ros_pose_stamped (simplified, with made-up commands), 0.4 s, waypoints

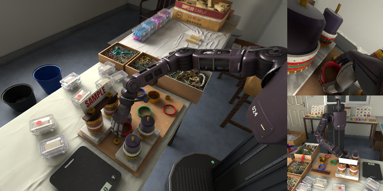R 560 -69 42, -11 8 -99, 45 89 2, 66, tips 15 2 104, 18 84 105, 3 78 105, -11 85 102, -24 84 88. Base. Camera 497 326 693, -1 -68 -73, -99 -7 8
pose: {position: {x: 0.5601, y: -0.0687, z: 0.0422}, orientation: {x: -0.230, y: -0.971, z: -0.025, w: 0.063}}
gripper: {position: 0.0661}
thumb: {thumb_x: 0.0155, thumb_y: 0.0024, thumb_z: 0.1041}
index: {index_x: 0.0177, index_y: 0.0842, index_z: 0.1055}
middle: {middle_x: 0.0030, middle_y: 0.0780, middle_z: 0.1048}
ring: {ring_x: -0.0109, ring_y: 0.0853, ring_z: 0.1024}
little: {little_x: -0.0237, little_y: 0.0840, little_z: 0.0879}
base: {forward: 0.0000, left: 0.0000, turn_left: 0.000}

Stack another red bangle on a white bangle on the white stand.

pose: {position: {x: 0.5605, y: -0.0687, z: 0.0659}, orientation: {x: -0.230, y: -0.971, z: -0.025, w: 0.063}}
gripper: {position: 0.0510}
thumb: {thumb_x: 0.0144, thumb_y: 0.0098, thumb_z: 0.1040}
index: {index_x: 0.0178, index_y: 0.0843, index_z: 0.1055}
middle: {middle_x: 0.0050, middle_y: 0.0647, middle_z: 0.1031}
ring: {ring_x: -0.0108, ring_y: 0.0855, ring_z: 0.1023}
little: {little_x: -0.0236, little_y: 0.0840, little_z: 0.0880}
base: {forward: 0.0000, left: 0.0001, turn_left: 0.000}
